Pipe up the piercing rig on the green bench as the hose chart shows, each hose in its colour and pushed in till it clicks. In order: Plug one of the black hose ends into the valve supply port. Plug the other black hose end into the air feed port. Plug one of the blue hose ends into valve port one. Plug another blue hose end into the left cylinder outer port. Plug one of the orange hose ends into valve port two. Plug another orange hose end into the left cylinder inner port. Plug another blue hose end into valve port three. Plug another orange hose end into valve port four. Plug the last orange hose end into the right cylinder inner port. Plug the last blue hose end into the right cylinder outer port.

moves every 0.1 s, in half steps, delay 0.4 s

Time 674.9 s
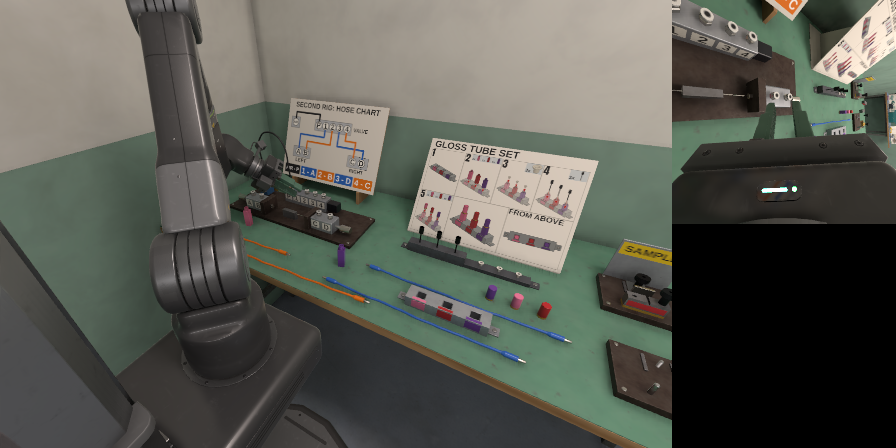C533 R474605455579561509561425473023e432490405

R586506407466488506500
R587508409468486508500
R587510409471486510500
R584512407471484510500
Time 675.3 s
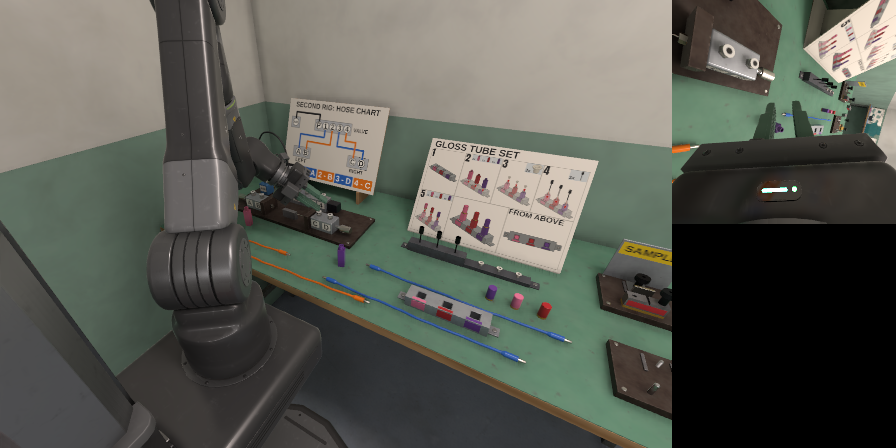C533 R493606435575566501566425500023e446484399

R582514407471482512500
R582516407473482514500
R583516409475482514500
R581520409477482515500
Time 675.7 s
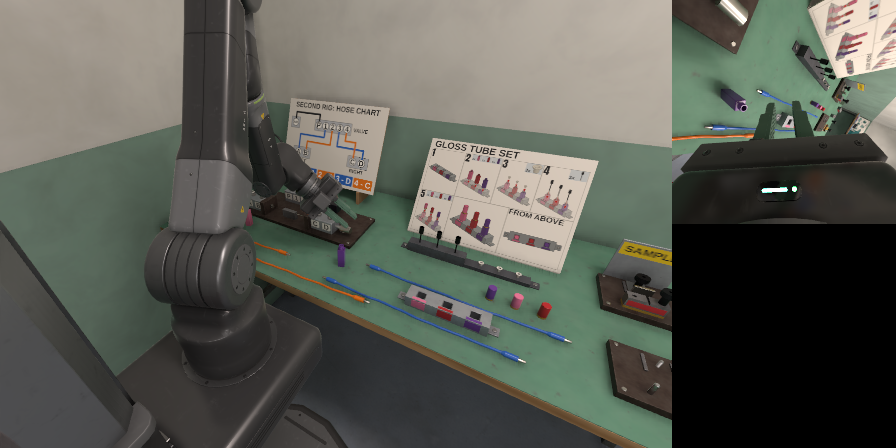C533 R510608418571570494569431521023e458482395

R579522409479480517500
R578524407479480517500
R578524407479480519500
R576524407479480519500
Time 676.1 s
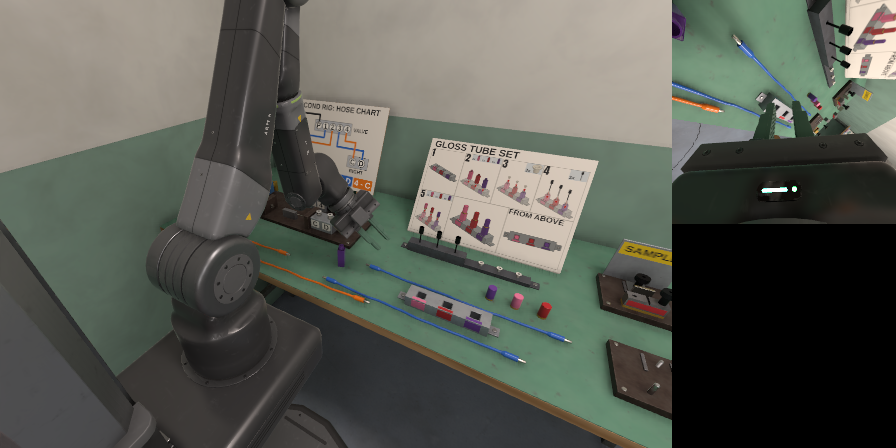C533 R531613396564576488571448547023e482481383

R576524407479478519500
R577524409479478519500
R577524409479480519500
R575522411481480519500
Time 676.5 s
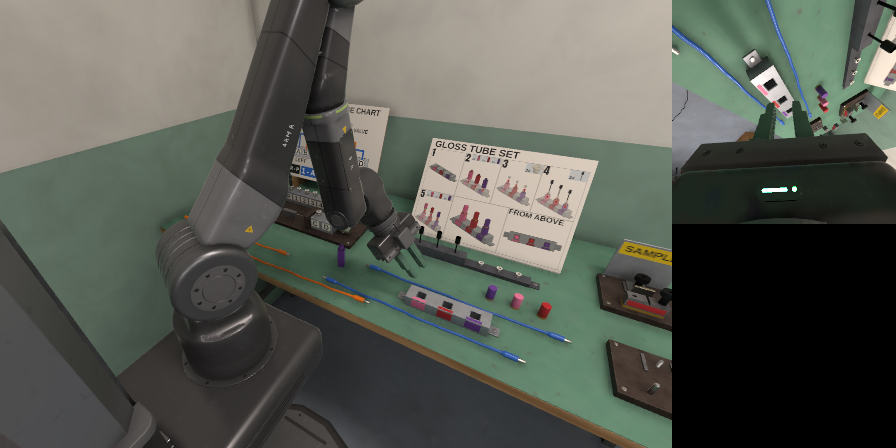C533 R548618376555582484569467565023e500483368

R567520420481482517500
R554516435485486513500
R537510456489490509500
R519504477492494504500
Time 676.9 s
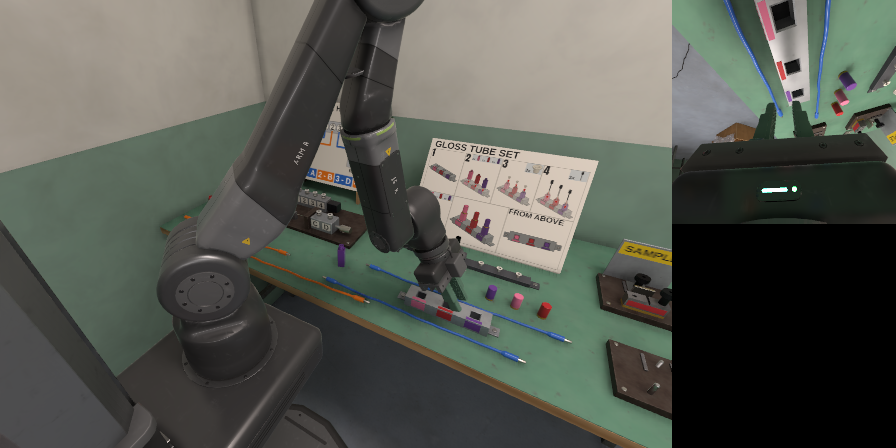C533 R566624356545587480560488579023e513487356

R505500492
hold
hold
hold
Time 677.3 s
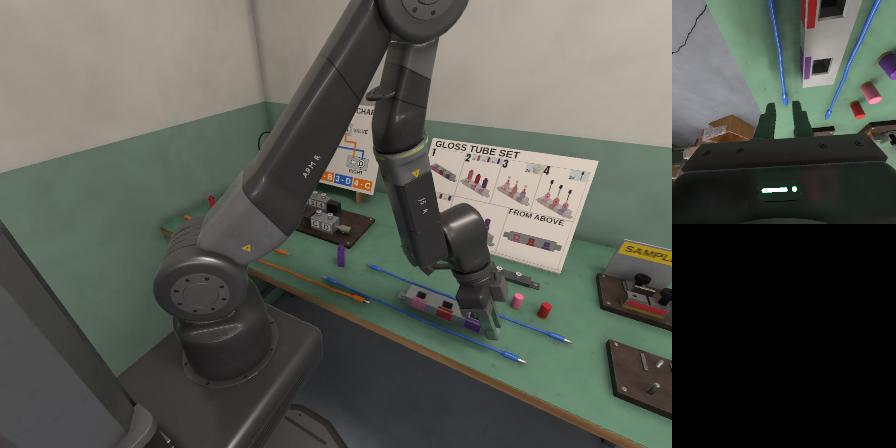C533 R575627346540589476554499584023e518491352

hold
R498500502
R496500502
R496500502
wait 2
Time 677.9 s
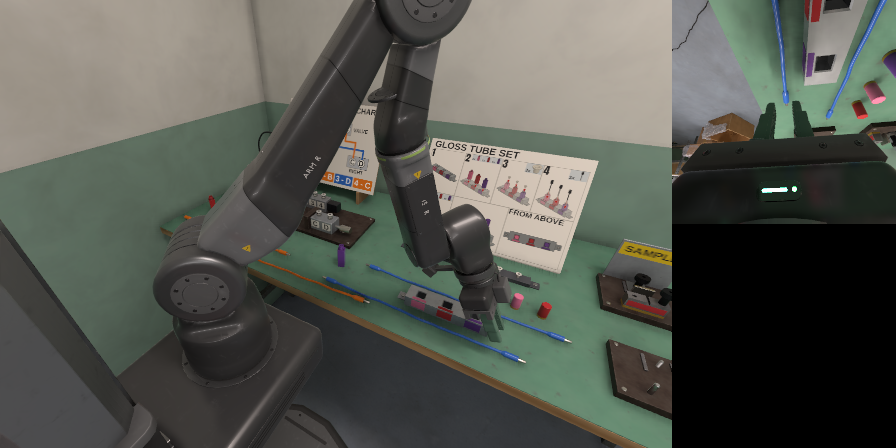C533 R575627346540588475554500584023e519491352

R498498500
R500498500
R506506496
R515514489
R527524482498498500500
R533532480
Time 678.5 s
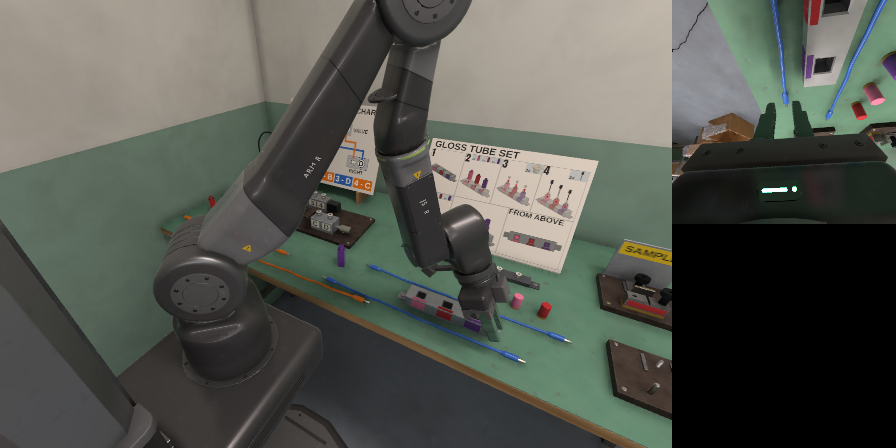C533 R575627346540588475554500584023e519492353

R527538484
R515538491500500498500
R506528496
R502516498
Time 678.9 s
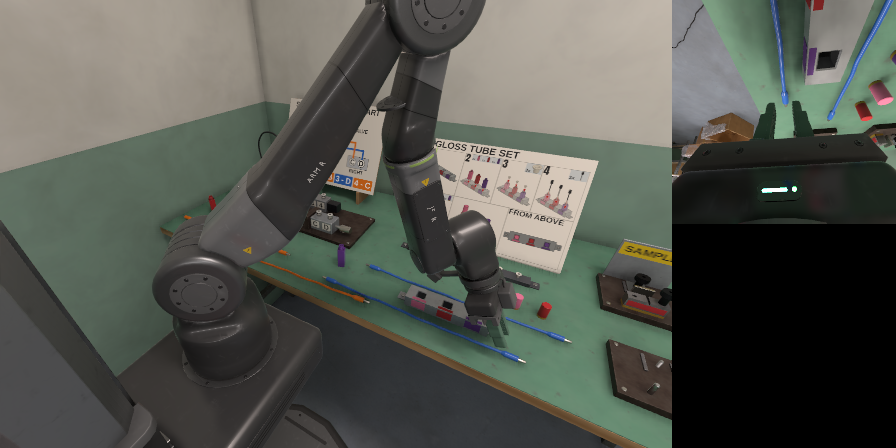C533 R580632343540588475553501585023e525497350

hold
hold
R498500500500500500478
hold
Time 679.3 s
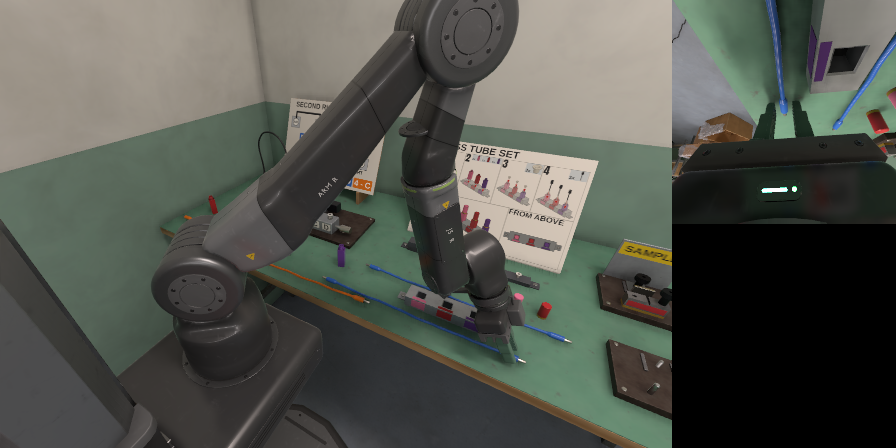C533 R583639341540588474553500585023e530502348

hold
hold
hold
hold
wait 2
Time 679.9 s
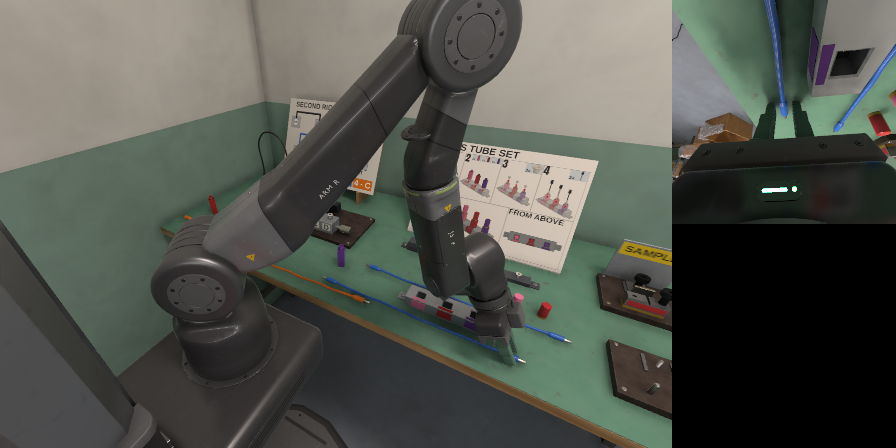C533 R583639342540588474553500585023e530502348

R496484500
R494466502
R485440509
R473420518496502498500
R456404529492506496500
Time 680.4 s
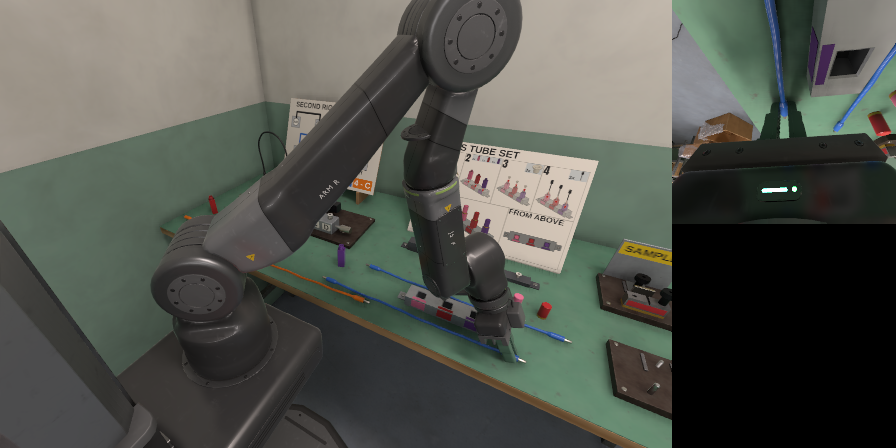C533 R583639341540588474553500585011e530502348

R442398540490508497500
R431396548490510501500
R423400553492510504500
R415408559495510510500
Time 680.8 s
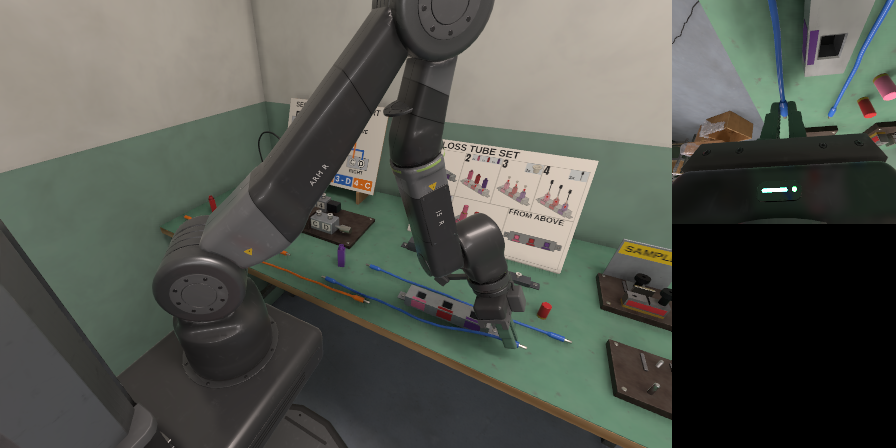C533 R579625344541587473554501584011e516489354

R410414564499508516500
R406418566505504524500
R406420566514498533500
R410424564527488544500
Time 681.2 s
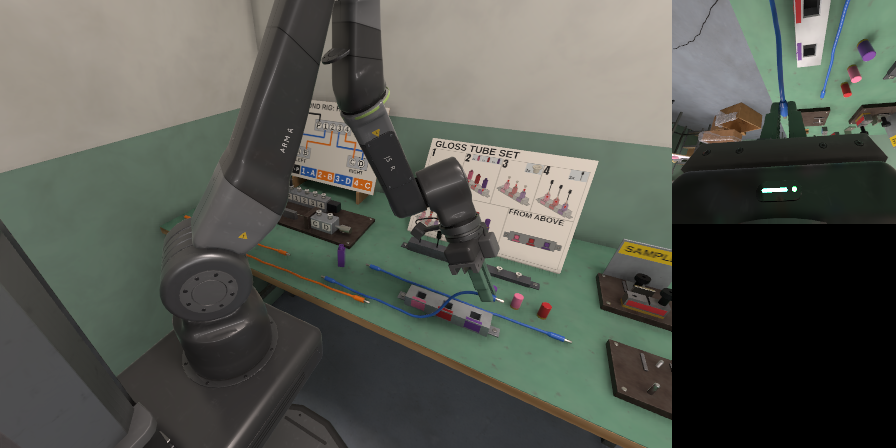C533 R564603355539585465559506580011e491476361

R418426561537478554500
R425428555546472559500
R431432550550468561500
R435434550552466563500
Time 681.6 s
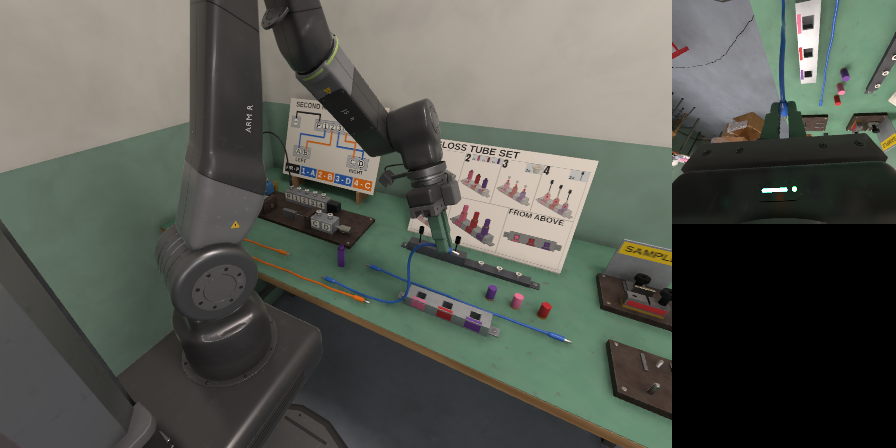C533 R544585369521593471557512581011e469468354

R433438552554464561500
R424444565552466557500
R415452577547470551500
R409466590541476542500
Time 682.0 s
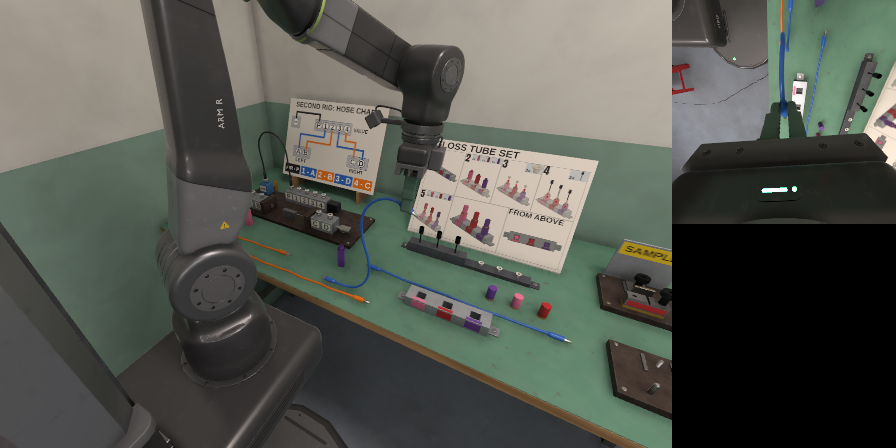C533 R528570380482598504534503594011e465467348

R406482598534480534500
R406496604526486524500
R408506608517490515500
R410510608515492511500
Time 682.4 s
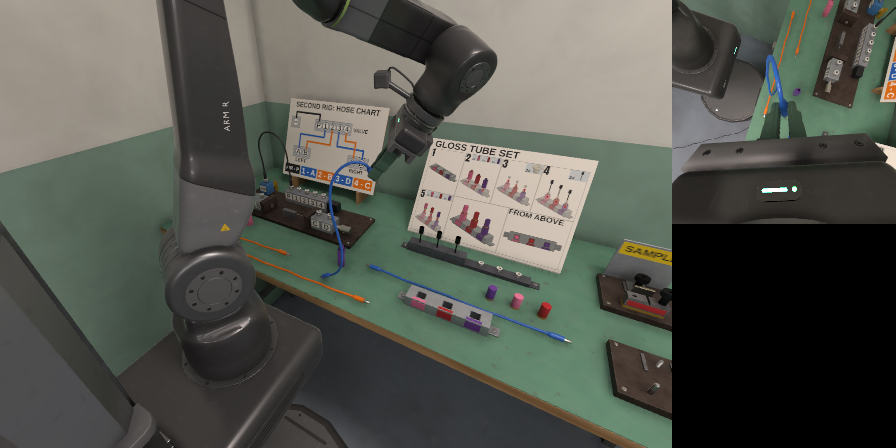C533 R511559395442577526515478596011e469467350

R412512606515494509500
R414514605513496509500
R414514605513496509500
R416514605513496509500
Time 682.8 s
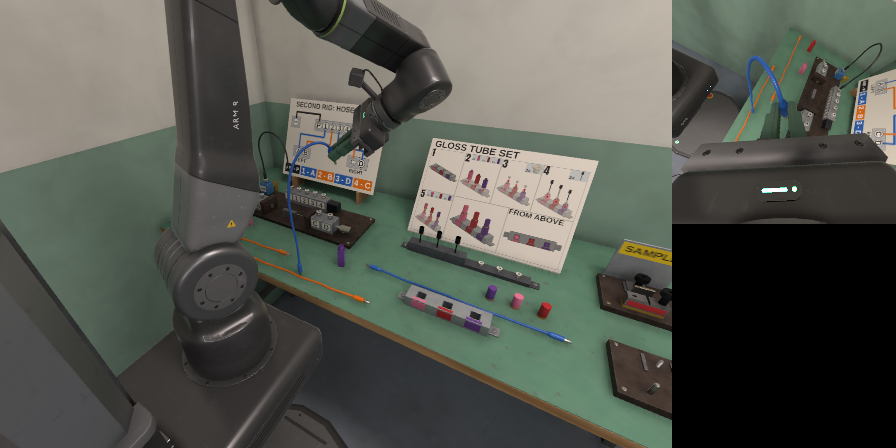C533 R491559417428562531509464593011e469468357

R420516603510496507500
R430526604506496508500
R445536608502496508500
R470552604495500508500
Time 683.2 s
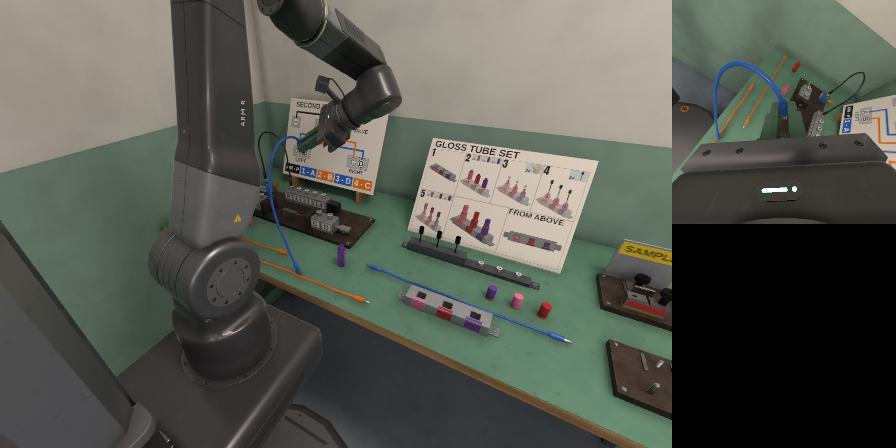C533 R472562440423554533507455589011e468471367

R494564597488502507500
R512572589482504507500
R517574583476504507500
R519576579472504508500
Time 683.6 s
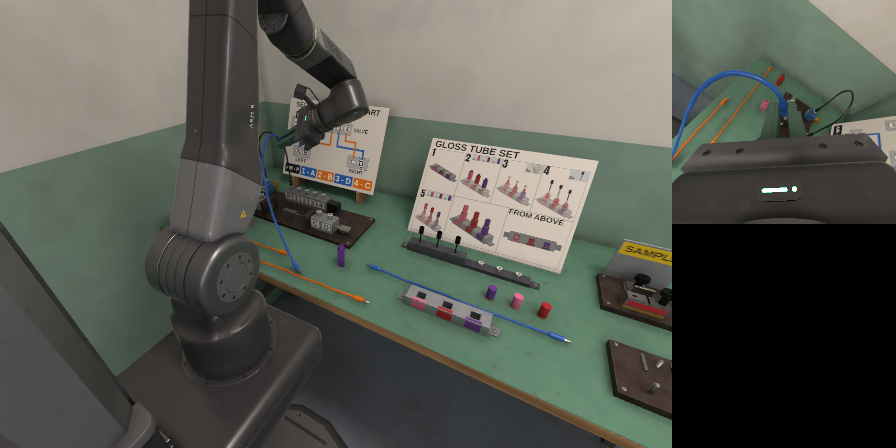C533 R457568463418548532507453588011e470478386

R517576575468504506500
R514574571468504506500
R514572567468504506500
R514570557472504506500
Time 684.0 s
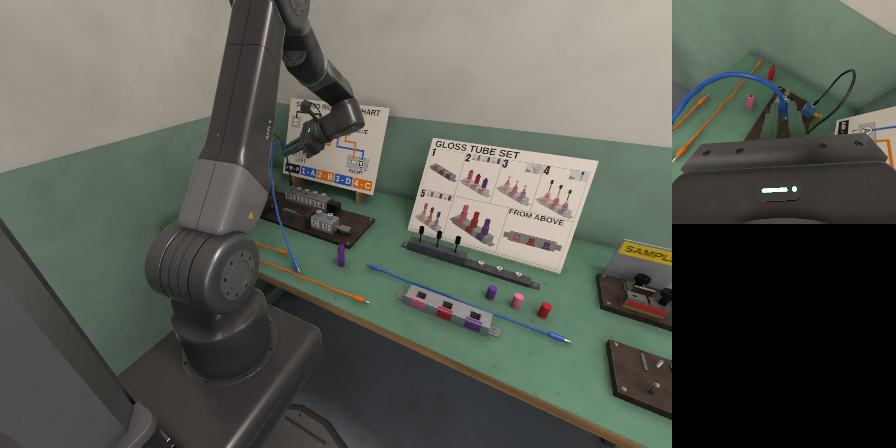C533 R459583482416548526510467594011e476494407

R509564546478504505500
R506558528486502503500
R503550510
R500534500
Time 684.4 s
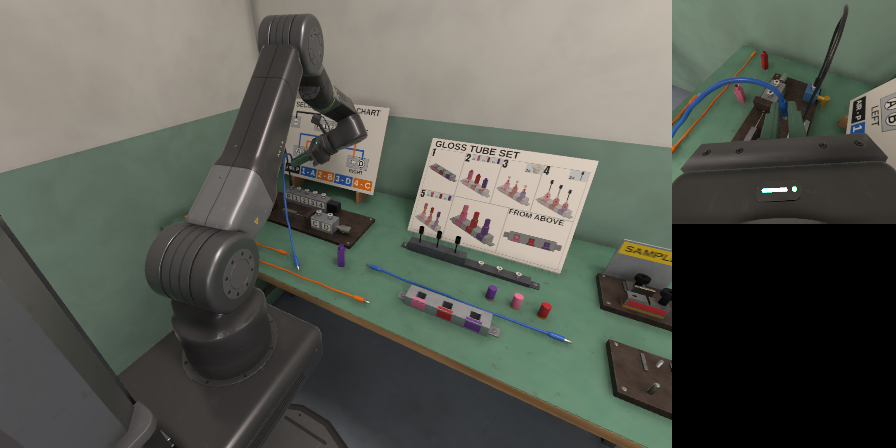C533 R462599498415549516513491599011e480514423

R500520498
R500508498500500500500
hold
hold
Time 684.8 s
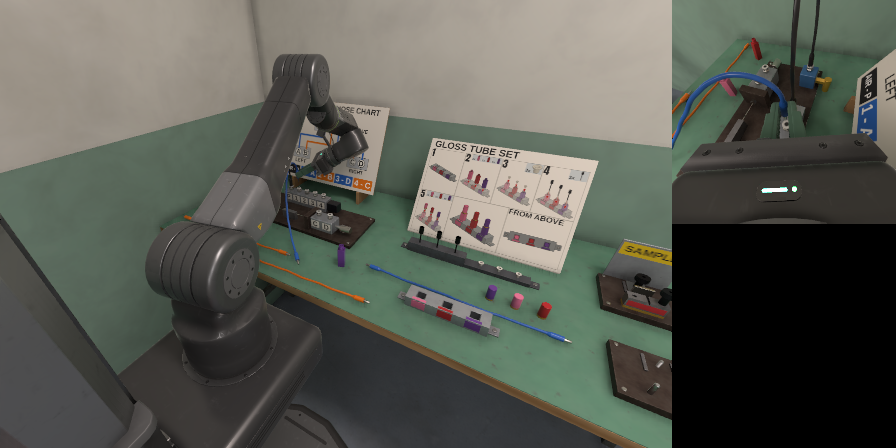C533 R463611503414549512514500599011e481524428

hold
hold
R502498496
hold
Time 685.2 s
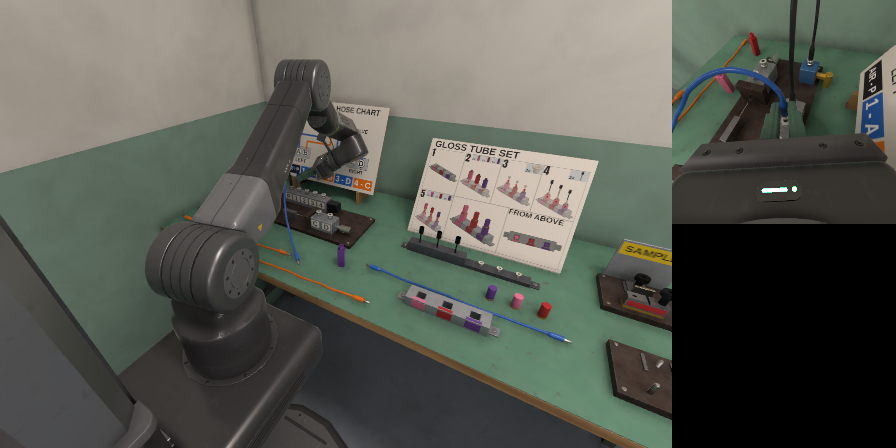C533 R463613503414549513514500599011e481525429

R502498496
hold
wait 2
R498504500500500502500
R498512500500500504500
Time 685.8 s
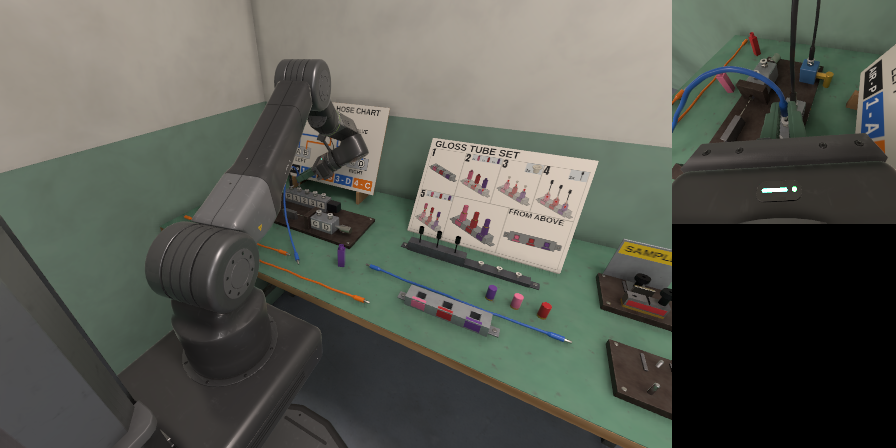C533 R463613503414549513514500599011e482525429

R500518500
R500516498
R500508498
hold
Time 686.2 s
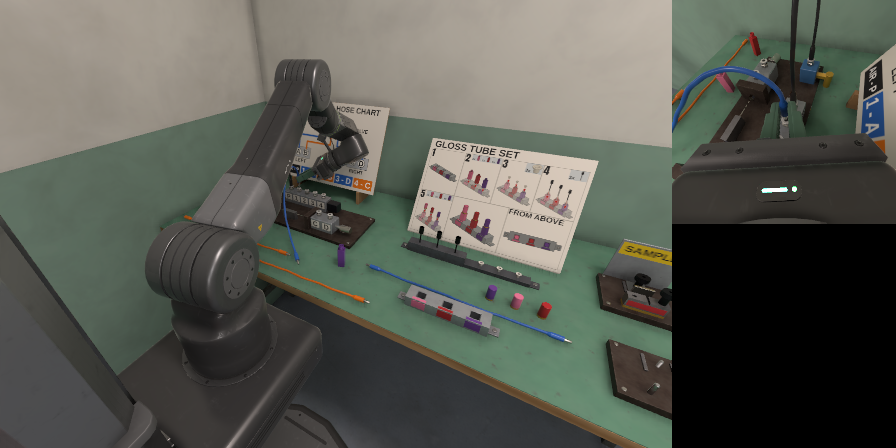C533 R463614503413548512514500599011e482527430

hold
R500512498
R500520498
R498524498
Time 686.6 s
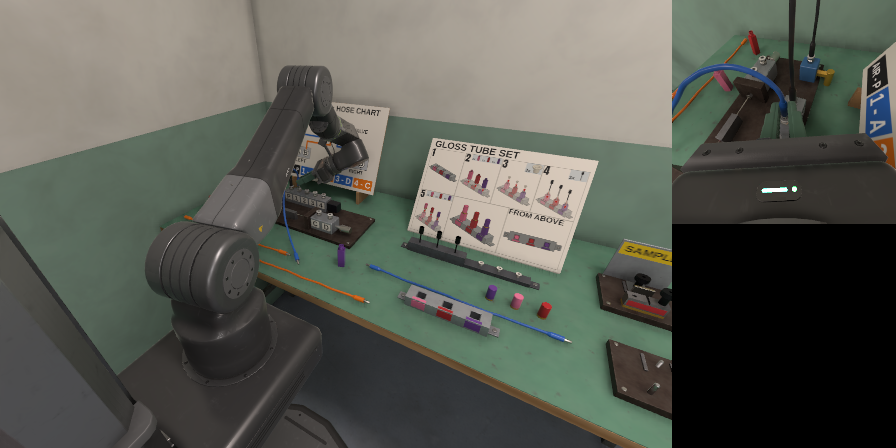C533 R463617503413547513514500599011e482529430

R498526498
R498528498
R498522498
hold
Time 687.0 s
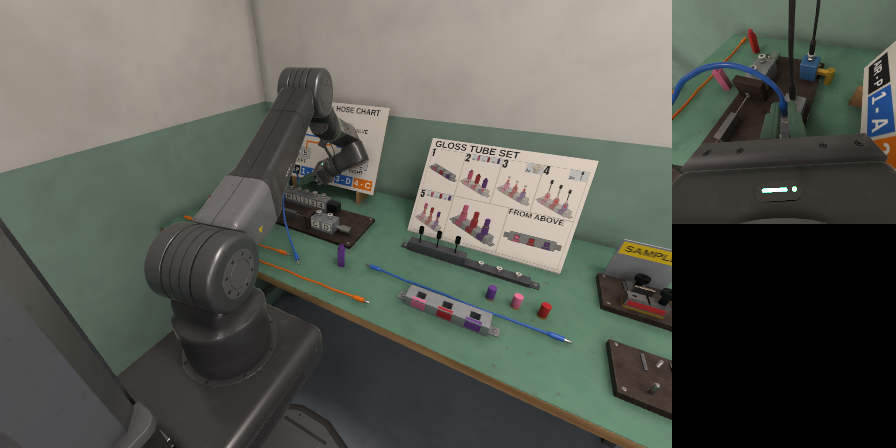C533 R463618503412547513514500599011e483530431

hold
R498514498
R500504498
R500500498
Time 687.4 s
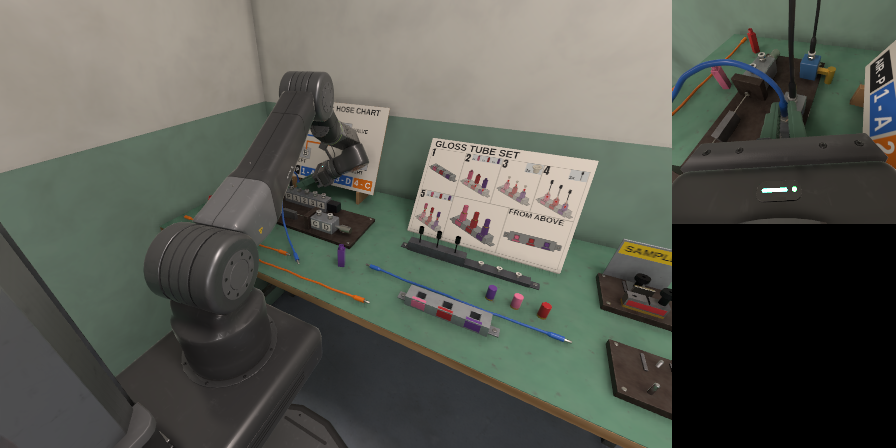C533 R463619503412545513514499599011e483532432

R500496498
hold
hold
R500496498500500500512
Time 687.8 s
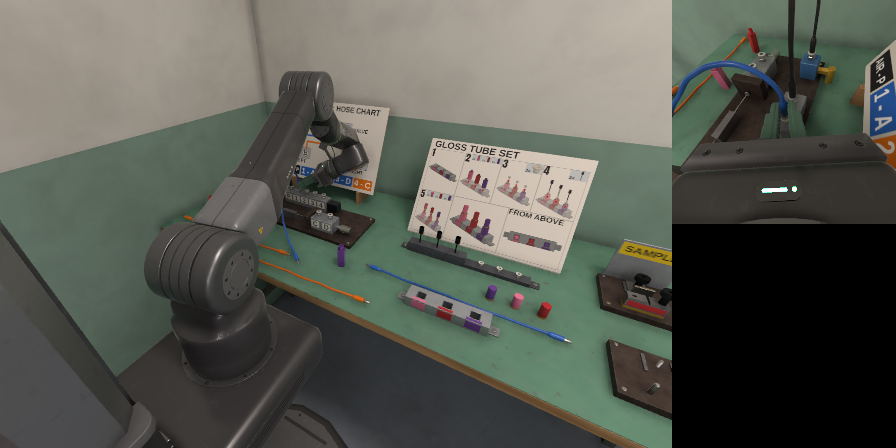C533 R463620503412546513514500599011e483531431

hold
hold
hold
hold
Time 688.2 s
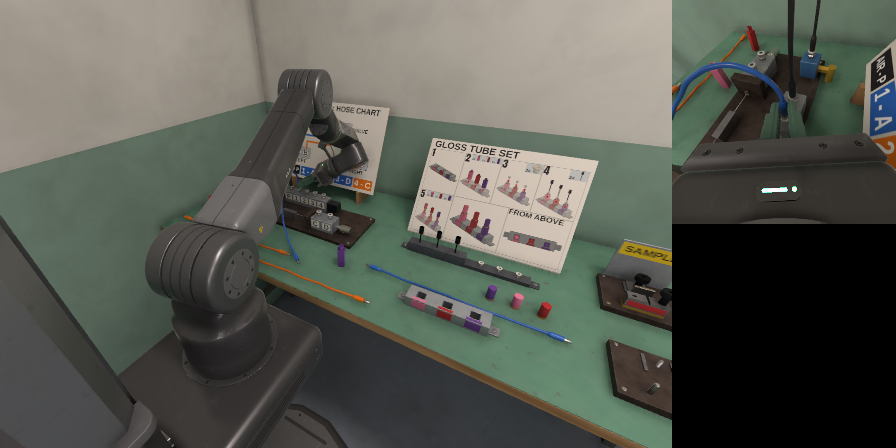C533 R463620503413548512514500599011e482530431

hold
R506496496
R518492495
R535484488498500500500
R555476479496502498500
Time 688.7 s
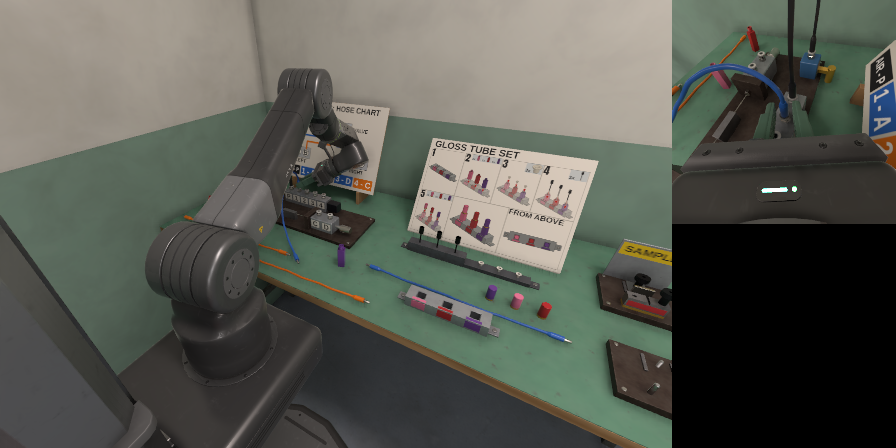C533 R463619503413548512514500599023e482530431

R545468455485504491500
R509462425469504484500
R478462407456508477500
R468472402450512467500
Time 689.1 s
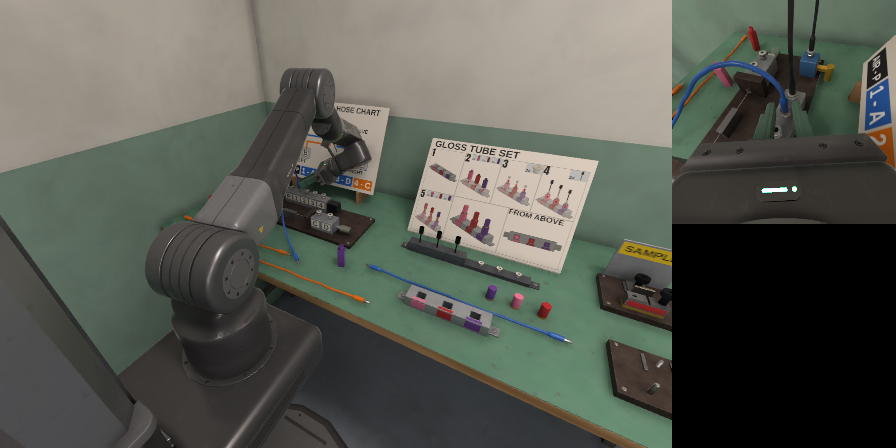C533 R468617502413548512514501599023e486529429

R468484408449514459500
R471494420451514453500
R473502427453516449500
R474508433455516447500
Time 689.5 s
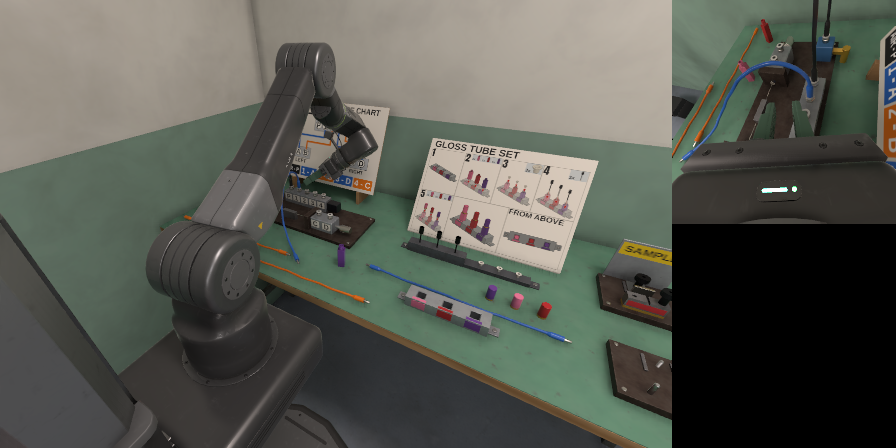C533 R471610489419559505520519596023e483515423

R476510433459516444500
R480512431462518442500
R485512421468518440500
R488512411476516437500
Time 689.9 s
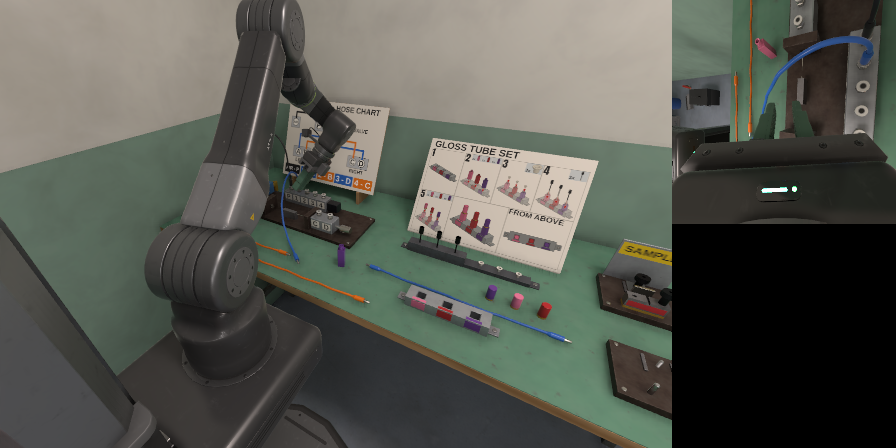C533 R465609471443581488541541581023e469499414

R492510406486514439500
R498510406496510442500
R503508420501506452500
R503504444500504466500
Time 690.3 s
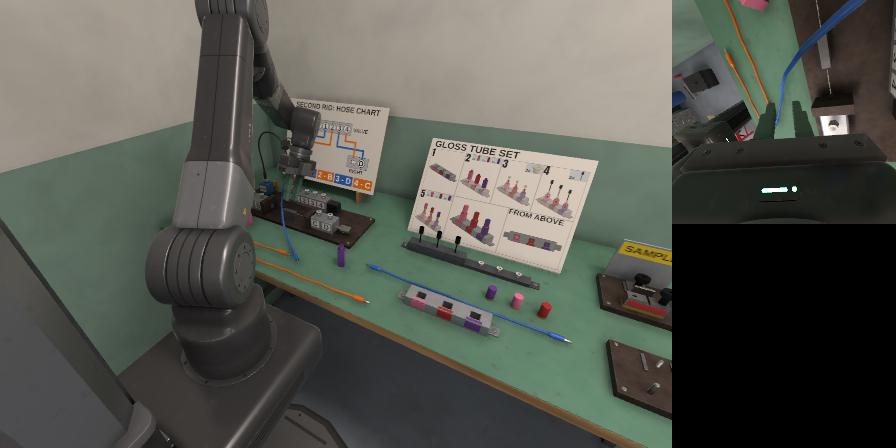C533 R461611456477593470569537562023e454492410

R502502468499502482500
R501502486500500492500
R502500496500500498500
hold
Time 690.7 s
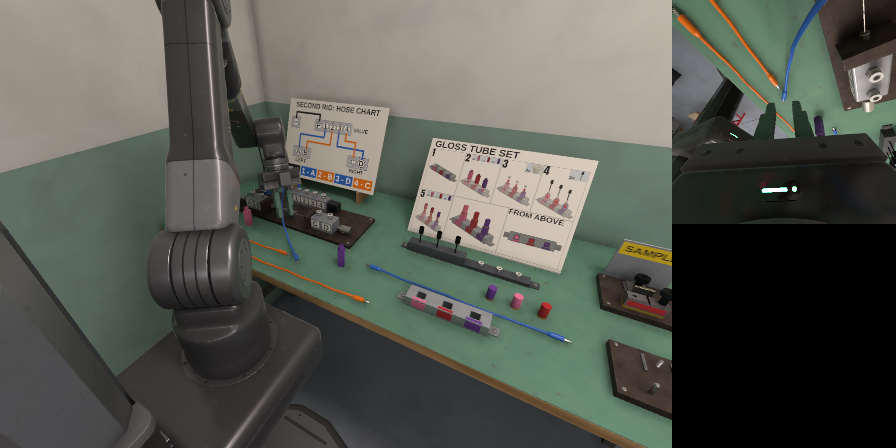C533 R461614436517592466584505554023e441486401

hold
R503510490500504500500
R509524483502508502500
R514544473504512502500
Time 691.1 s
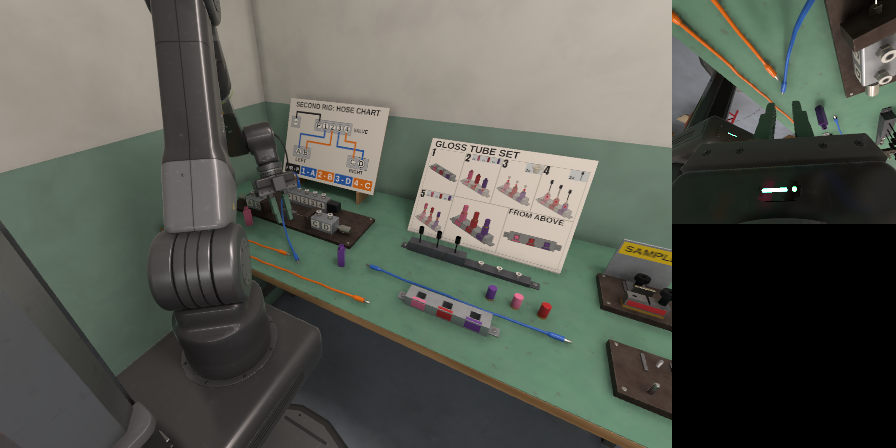C533 R461614433522591465584500554023e440486401

R520560465504516502500
R522568461504518502500
R522568463504518502500
R516560471504514502500
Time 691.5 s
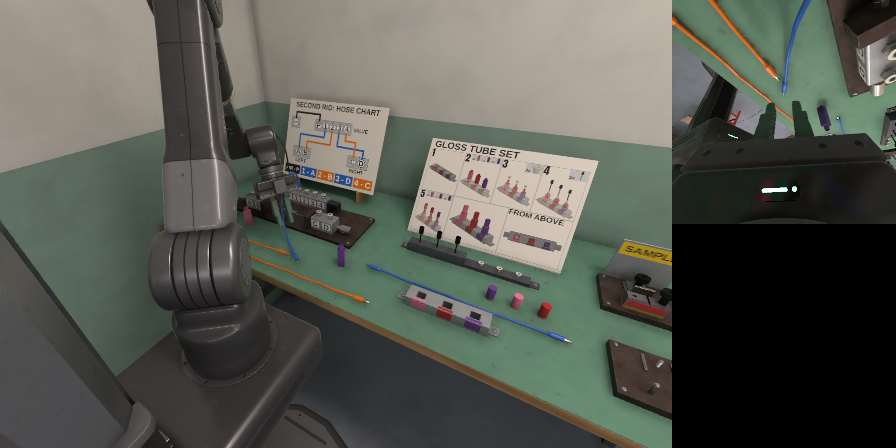C533 R462617432520591465586500551023e441486402

R509548483
R504532492502502500500
R502518496
R500506498
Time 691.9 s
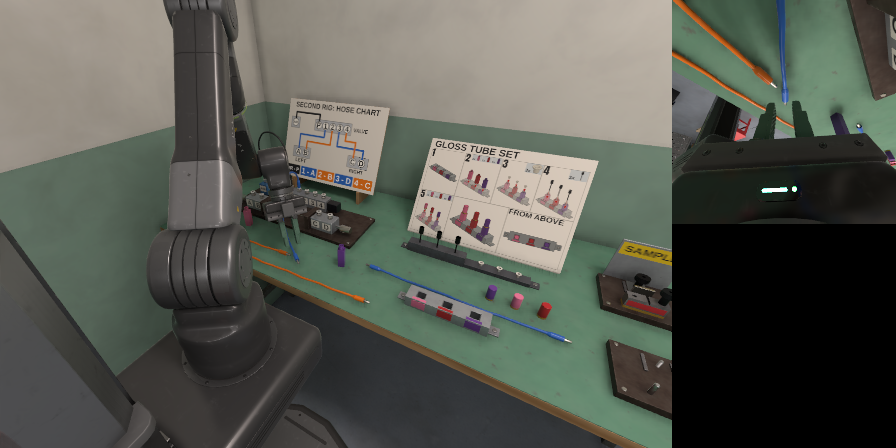C533 R467633423514593465592500539023e445494412

hold
R500500498500500500478
hold
hold
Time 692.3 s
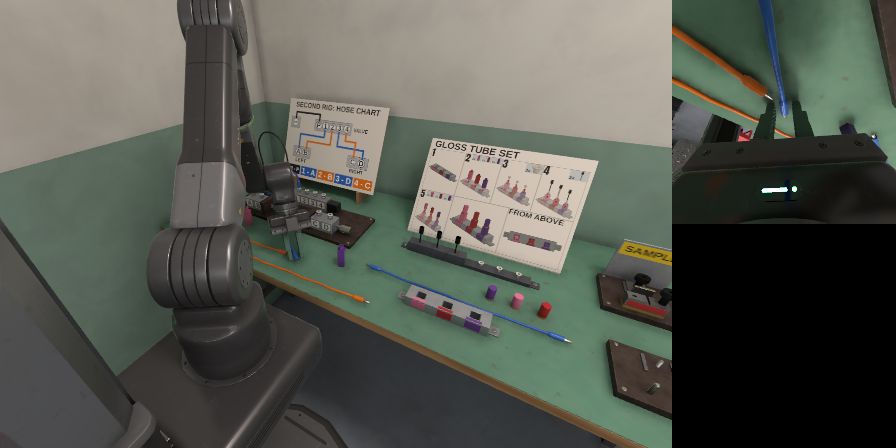C533 R468639422513593466593500537023e445498415

hold
hold
hold
hold
hold
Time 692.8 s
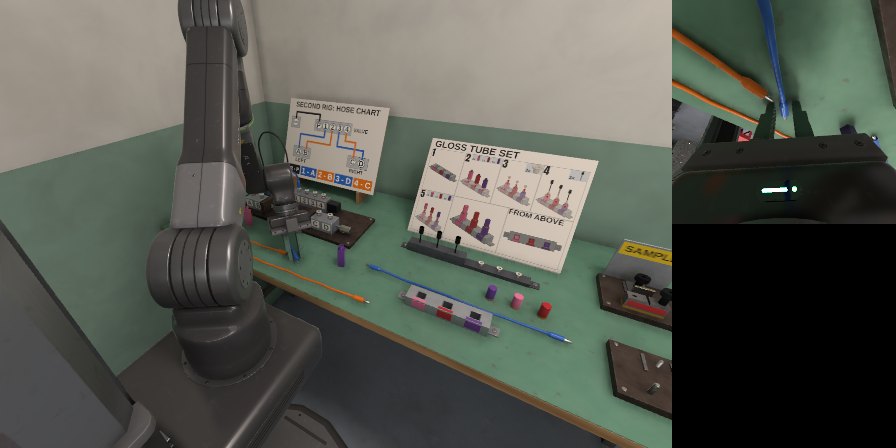C533 R468639422513593466593500537011e445498415

R500482498
R498464502502502498500
R491452517507510488500
R482450533512520475500
R471454552520528463500
R464460562525534454500
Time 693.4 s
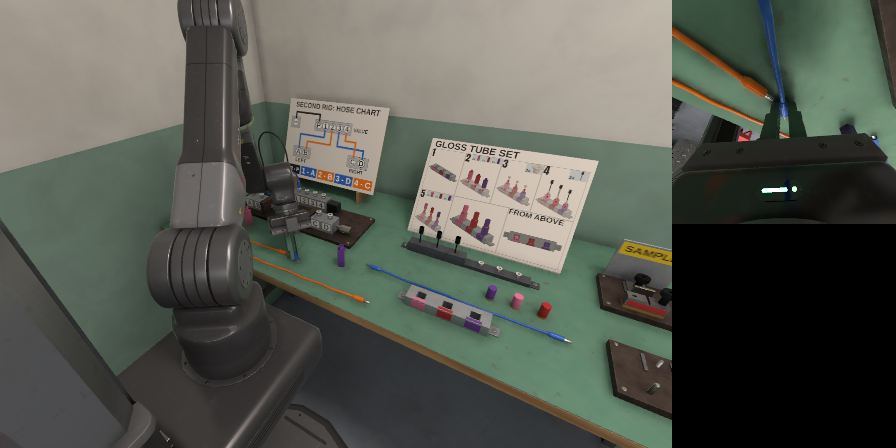C533 R468638422513593466593500537011e445497414

R460466569529536454500
R460468573535534458500
R461470577542532461500
R461472579546532467500
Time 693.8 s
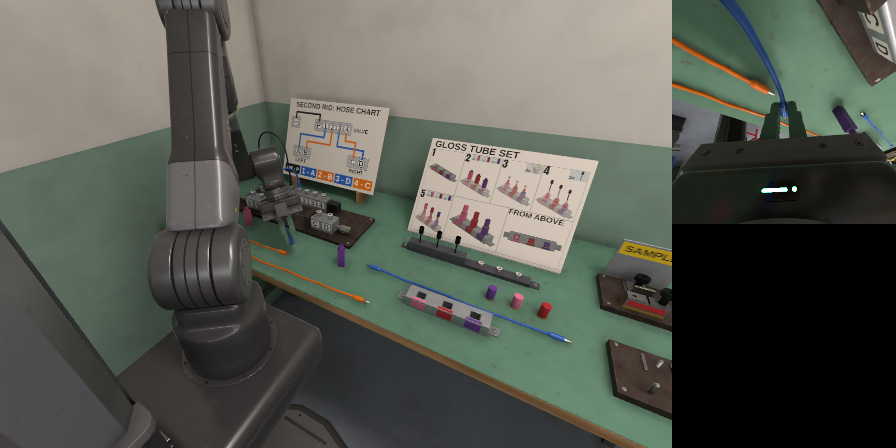C533 R464628429525593472595481523011e439491407

R459474581552530471500
R459474581555526475500
R459476579557524474500
R459476581559524476500
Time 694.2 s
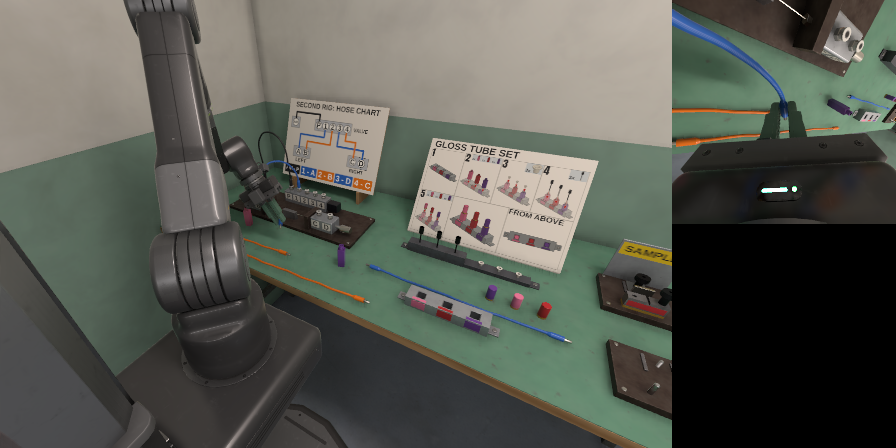C533 R454620448551585488584447485011e425493406

R457476583559522478500
R455474583559520482500
R449474583559518486500
R447476581560514490500
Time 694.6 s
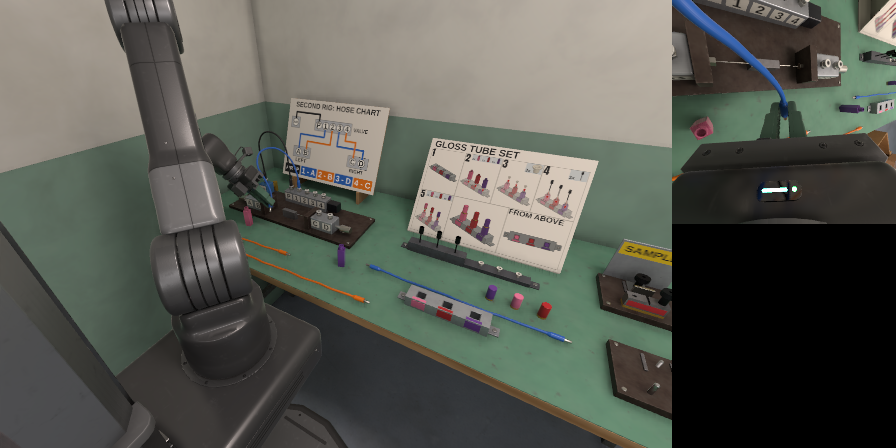C533 R445615463565576507569446452011e418497408

R449480577558510494500
R454486569552506497500
R467508548538504500500
R482528527522502501500
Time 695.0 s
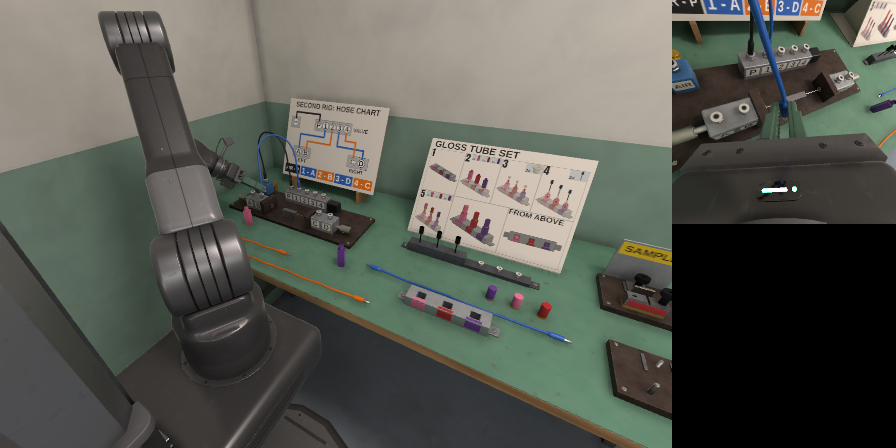C533 R433610484577557528551470419011e407508413

R493528510510500499500
R500520500
R502508498
hold
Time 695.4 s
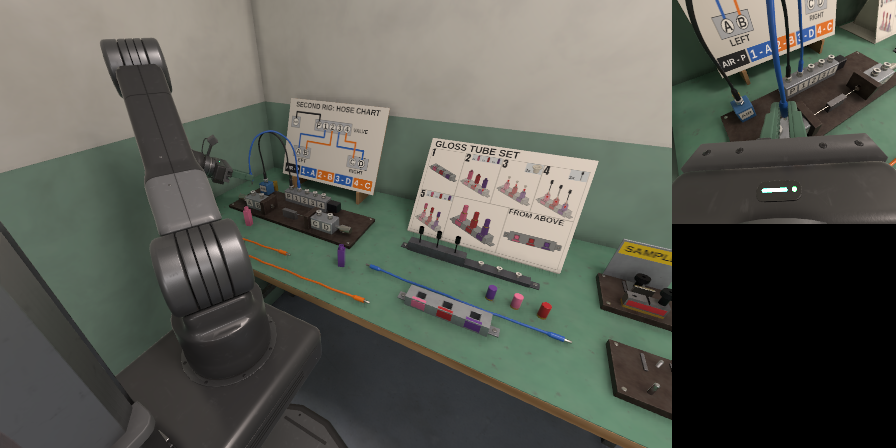C533 R424609496580545540546497412011e403515417

hold
R500506498
R500514498498500500500
R500518498
